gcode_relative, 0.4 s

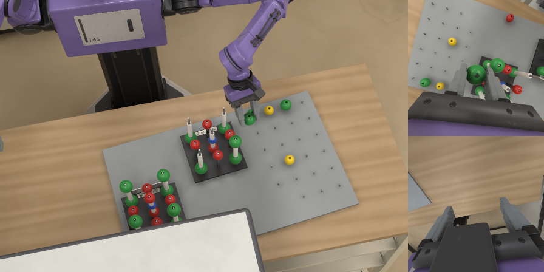R 528 -363 1089, 0 0 -100, 0 -100 0, 94. L 499 376 1007, 40 13 -91, 28 -96 -1, 36. Base. Camera 1349 203 2542, -47 2 -88, 12 99 -4

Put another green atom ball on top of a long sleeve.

T2 G91 G1 X31.5 Y-82.5 Z3.8 A0.1 B0.1 C-3.2 S27.5
